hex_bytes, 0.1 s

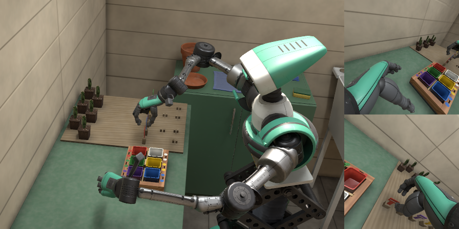R -41 995 1540, -10 100 1, -99 -10 11, 26, tips 15 26 125, 24 67 125, 6 67 125, -10 40 66, -21 39 59. L -95 982 1133, 28 72 64, 91 0 -41, 96, tips 15 12 123, 21 -106 124, 4 -106 125, -13 -107 122, -28 -104 102. Base. Camera 1964, 4 52 85, 100 -7 0

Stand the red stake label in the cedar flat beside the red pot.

8007F983F7FF7FD81ACEE80081A8008007DA8008007E6800800800800800800800800800800800800800000800800800800800800800800800800800800800800800800800800
